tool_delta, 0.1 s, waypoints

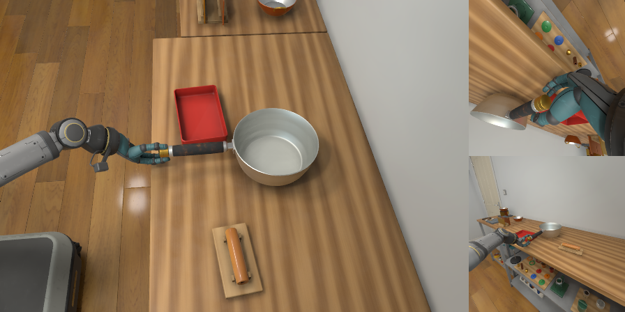R -136 796 585, 99 0 12, -3 97 26, 48, tips 13 9 104, 20 69 105, 6 69 105. Base. Camera 868, 3 81 59, 100 -4 0

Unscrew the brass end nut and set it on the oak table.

R500502500500499498501t500499500i500500500 B499500500
